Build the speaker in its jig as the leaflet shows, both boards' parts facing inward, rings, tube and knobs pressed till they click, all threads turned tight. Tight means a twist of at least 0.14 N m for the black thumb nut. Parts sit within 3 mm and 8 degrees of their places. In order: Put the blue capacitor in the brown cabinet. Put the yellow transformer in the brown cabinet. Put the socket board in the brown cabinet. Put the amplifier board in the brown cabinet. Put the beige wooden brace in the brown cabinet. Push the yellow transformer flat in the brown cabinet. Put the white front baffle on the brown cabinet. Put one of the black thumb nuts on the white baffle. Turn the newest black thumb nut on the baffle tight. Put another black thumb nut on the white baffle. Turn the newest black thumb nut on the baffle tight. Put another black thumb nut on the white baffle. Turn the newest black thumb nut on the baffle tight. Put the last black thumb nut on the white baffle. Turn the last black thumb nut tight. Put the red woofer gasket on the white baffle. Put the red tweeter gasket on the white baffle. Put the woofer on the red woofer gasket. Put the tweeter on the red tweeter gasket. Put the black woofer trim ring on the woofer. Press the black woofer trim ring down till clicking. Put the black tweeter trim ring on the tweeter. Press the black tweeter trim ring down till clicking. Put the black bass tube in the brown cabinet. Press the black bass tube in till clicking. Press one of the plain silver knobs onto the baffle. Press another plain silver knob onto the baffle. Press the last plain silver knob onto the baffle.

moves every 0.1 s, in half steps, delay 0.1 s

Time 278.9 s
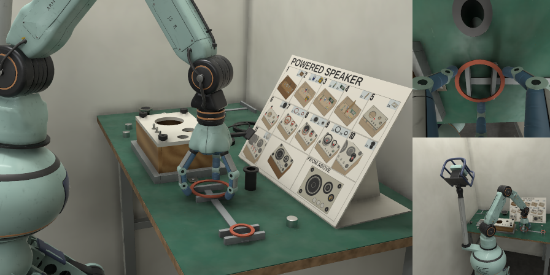C518 R502608503501600500478500402087t500445647i543525647m456525646e451479529

R500490500
R500474500500498500500i488492499
R498444506500494500500i489493499m512493499
R494408513500488500500t500509500
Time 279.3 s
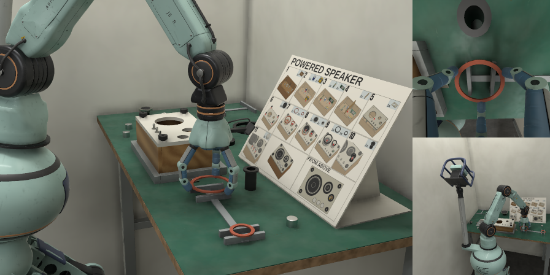C518 R502604504501600500479500402087t500445646i543525647m457525646e450478529

R485392533500482500500
R473394563500478500500
R462414591499474502500
R456440610499472502500
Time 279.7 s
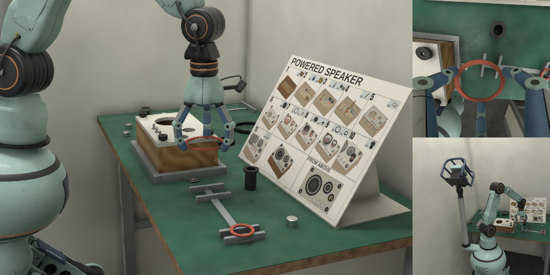C518 R497579516501600499496499400087t500445647i543525647m457525646e430465540

R450464622501472503500
R446482626502472501500
R446494626502472501500
R445502629501474503500
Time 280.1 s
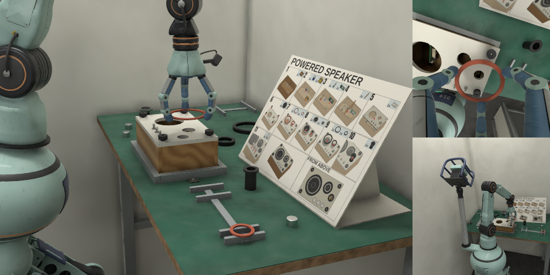C518 R487574540502600499515498401087t500445647i543525647m457525646e418460546

R450514622501478503500
R455526612502480501500
R467534582504486501500
R481534546504492501500
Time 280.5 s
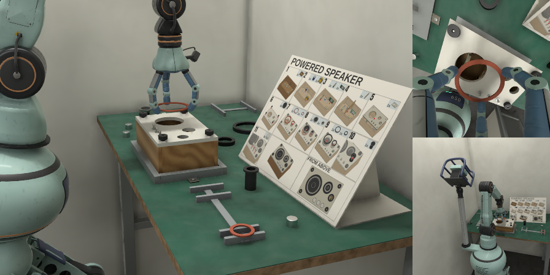C518 R477579566501600498531498405087t500445647i543525647m457525646e413459548

R492526518502496501500
R496514505502498501500
R499506502
Ri489492499m511492499
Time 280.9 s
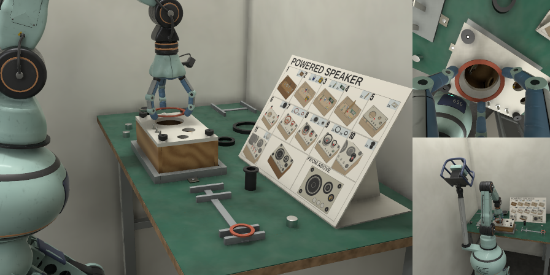C518 R476582568501600499533499406087t500445647i543525647m457525646e415460549

hold
hold
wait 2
R501506496501500503500t500511499i488493498
R504512495501498503500
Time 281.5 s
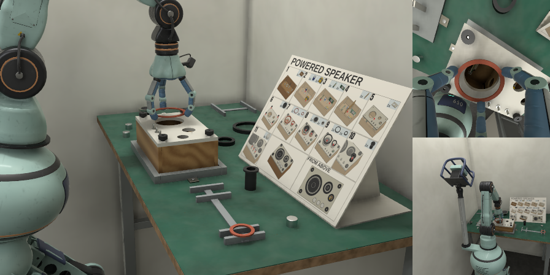C518 R476583568500600500533500406087t500445647i543524647m457524647e416460550

R504516495
R501516498
R500510500t500509500i489493499
hold
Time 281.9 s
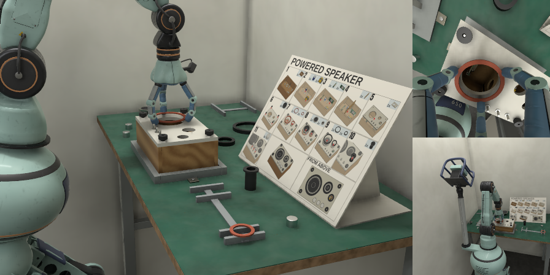C518 R476586568500600500534500406087t500445646i543525647m456525647e418461550

Ri490493499m511493499
R500500500
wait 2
Rt500505500i495496500m506496500
Rt500501500i499500500m500500501
R500498500t500498500i502501500m498501500
R500494500t500496500i504502500m497502500
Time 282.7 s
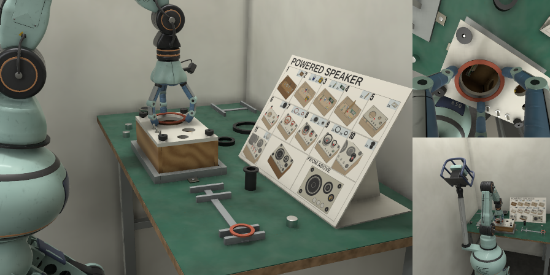C518 R476586568500600500534500406089t500444647i544525647m455525647e418461550

R500490500t500494500i508504500m493504499
R500486500i507504500
Rt500499500i504503500m496503500
Rt500502500
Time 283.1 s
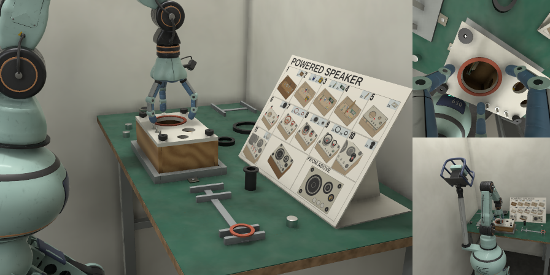C518 R476583568500600500534500406103t500439647i551529647m449529646e416460550

R500500500
hold
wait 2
R508492494500502500500t500513500i490494500m510494500
R518484483
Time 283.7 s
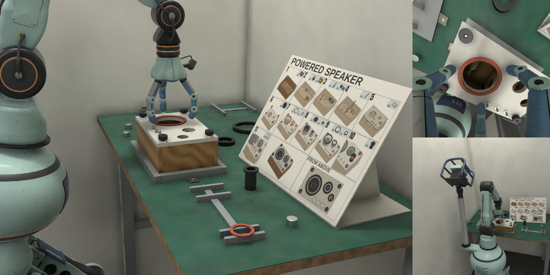C518 R477583567500600500534500406098t500443647i550529647m450529647e416460550

R536482455500506500500i490494500m510495500
R551484426500510500500t500505500i490494500m510494500
R561488404500512500500t500508500i491495500m510495500
R561492390500514500500t500502500i497498500m503498500
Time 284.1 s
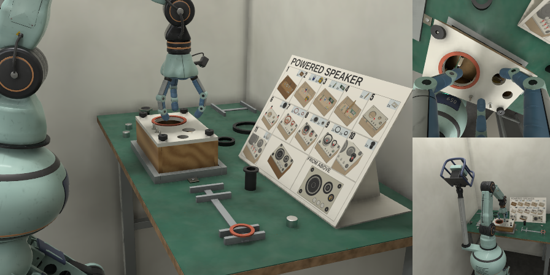C518 R485579556500600501529501404074t500454647i538522647m461522647e418460549

R555496381498516499500t500507499i493496498m507496498
R549498381498518499500t500501500i499499500m502499500
R545500380498518499500t500505500i494496499m506496499
R545502376498520499500i500500501m500500501
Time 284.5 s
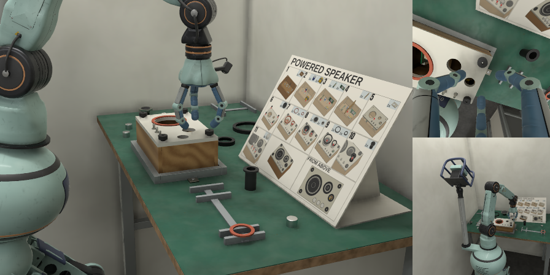C518 R496578530499600501517501401061t500460646i533519646m467519646e427463544

R541504374496520499500t500504499i495497499m504498499
R538506376496520499500t500501500i502501500m498501500
R536508377498518499500
R536510377498518499500t500499501
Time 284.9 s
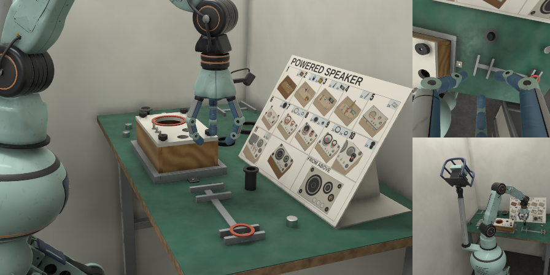C518 R505579503500600501502501400056t500463646i531518646m469518646e437469535

R534514376498518499500
R533520374498518499500
R531532378498518499500
R530546388496516499500
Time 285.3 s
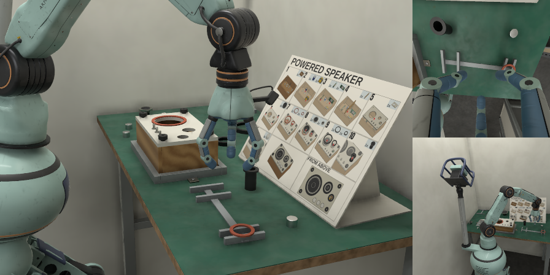C518 R513584473499600501487501401059t500462647i533519646m467519646e450481517

R525564409496512499500
R518574439498510499500
R511562468498508499500
R503540490
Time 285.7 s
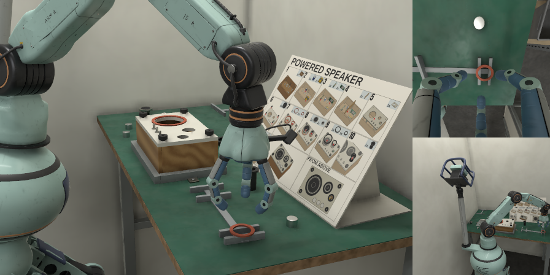C518 R516596458499600501479501402059t500462647i533519646m467519646e456492507

R500522500
hold
R502502501
hold
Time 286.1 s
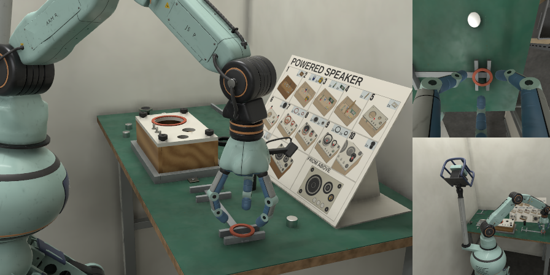C518 R517600458500600500479500402059t500462647i533519646m467519646e458495506

hold
hold
R499514496500502500500
R498528493
R497534495
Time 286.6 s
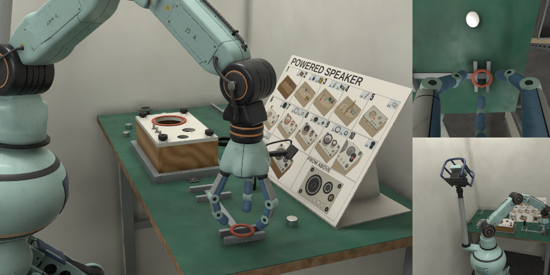C518 R517603457500600500478500403059t500462647i533519646m467519646e459496505

R498530499
R500518500
R500508500
hold
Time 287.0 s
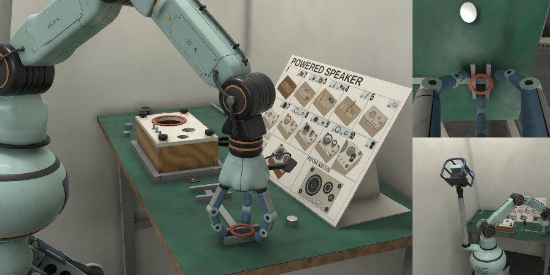C518 R516607457500600500478500403059t500462647i533519646m467519646e460498504

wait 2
Rt500506500i492495501m504498501
hold
Rt500506499i496498500m504498500
Rt500505500i496498500m505497500
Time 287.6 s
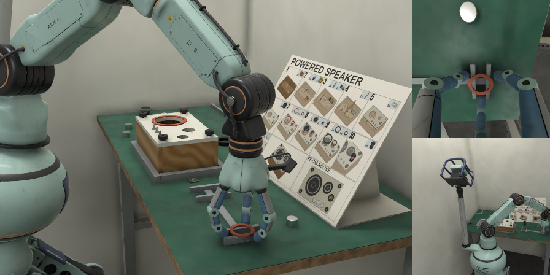C518 R516608457500600500478500403052t500466647i528516647m469518647e460498504

Rt500502499i497499499m502499499
Rt500504499i493496498m506497498
Rt500502499i498499499m502499499
Rt500505499i495497498m506496498
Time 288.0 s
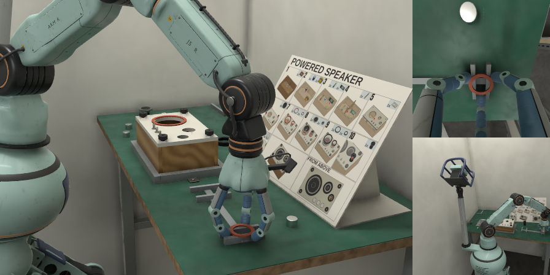C518 R516608457500600500478500403044t500470646i525514647m473516646e460498504

Rt500508498i491495497m510494497
Rt500509497i489494496m511493496
R500492500
R500478500
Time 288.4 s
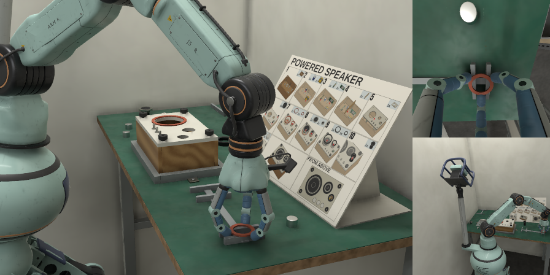C518 R516607457500600500478500403042t500471646i524514646m474515646e460498504

R498452506501498498500
R495420515501494498500i490493496
R488402538500490500500
R480408569499488502500
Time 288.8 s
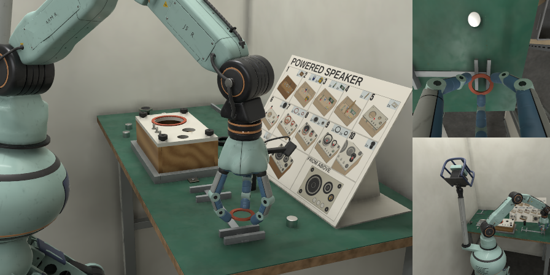C518 R516597458501600500480500402042t500471646i524514646m474515646e456492507

R473428594501488503500
R466448611502488501500
R464468619500486500500
R464478623499484502500
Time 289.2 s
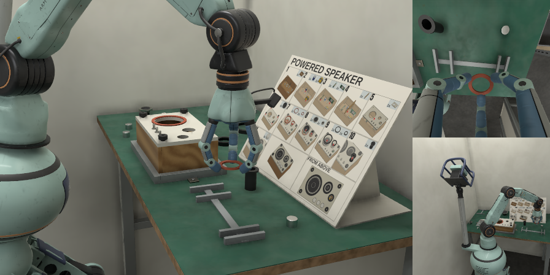C518 R510581477501600500489500401042t500471646i524514646m474515646e447477521

R464486623501484503500
R464492625502484501500
R463496627502484501500
R464498625502486501500
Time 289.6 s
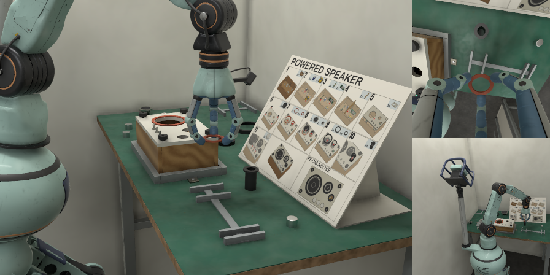C518 R502577508501600499502499400042t500471646i524514646m474515646e433466538

R463500627502486501500
R461504626502486501500
R465508619502488501500
R470514606503492503500
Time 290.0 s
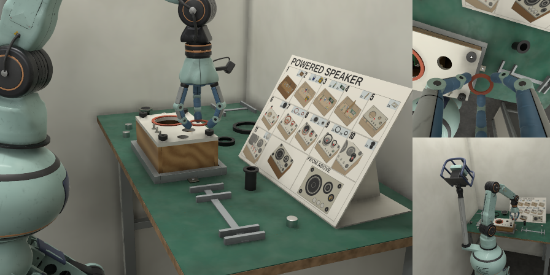C518 R494577535501600499513499401042t500471646i524514646m474515646e424462546

R478518579503494503500
R488520544502496501500
R494516519
R498508508
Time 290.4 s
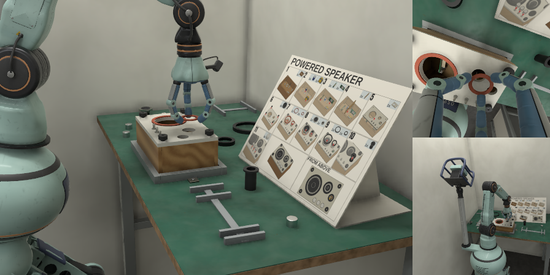C518 R490581549501600499517499401042t500471646i524514646m474515646e423462548

R499504504i491493496m510493497
hold
hold
hold
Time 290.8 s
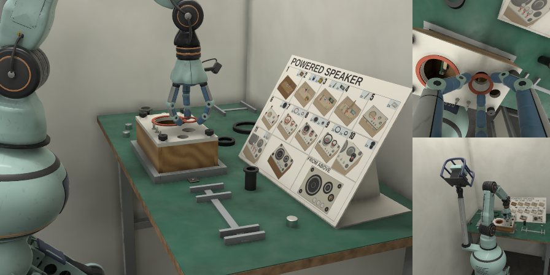C518 R490582550501600500517500401042t500471646i524513646m474515646e423462548

hold
hold
R501508498
R501516496499498502500
R501520498
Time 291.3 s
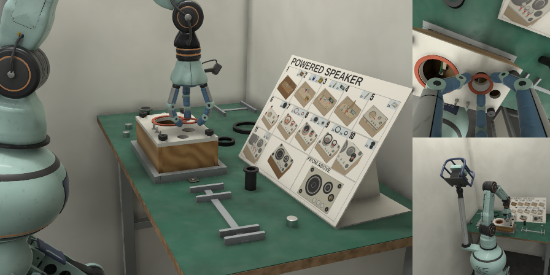C518 R490583549500600500517500401042t500471646i524513646m474515646e425463548

R500518500
R498512499
hold
hold
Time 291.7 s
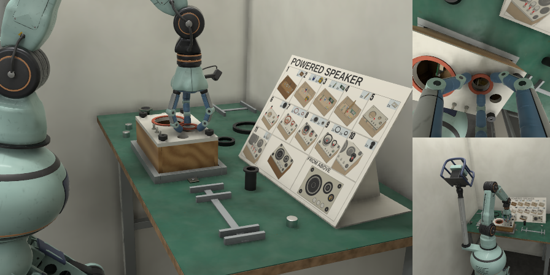C518 R490586549500600500517500402042t500471646i524513646m474514646e427463548

Rt500505499i495497499m505497499
Rt500501500i499500500m500500501
R502498501t500498500i502501500m498501500
R502496501t500496500i504502500m496502500
R500490500t500496499m496502499
R498486499t500497500i503502500
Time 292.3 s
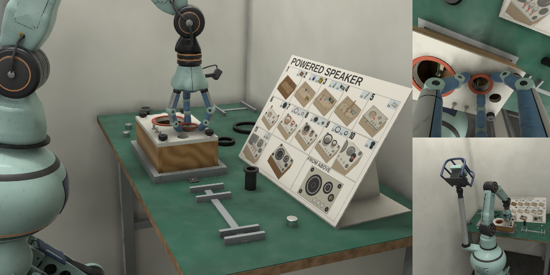C518 R490585549500600500517500402049t500467646i528515646m471516647e426463548

R498490499t500498500i503502500
Rm499501500
Rt500499500i502502500
hold
hold
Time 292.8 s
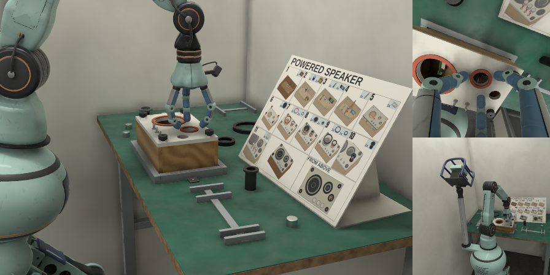C518 R490584549500600500517500402055t500465646i531517646m469517646e425463548

R506490506t500488500i511506500m490506500
R516480516500498500500t500476500i521512500m479512500
R538478540500496500500t500475500i521513500m479513500
R559482565500494500500i515509500m485509500
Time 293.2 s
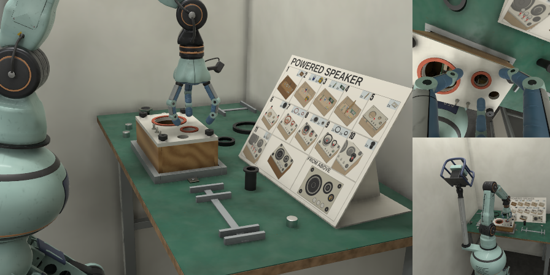C518 R492581552500600500518500402084t500449647i543525647m457524647e425463548

R575490585502490501500
R583494592502488501500
R587498594501488498500
R591502595501488498500
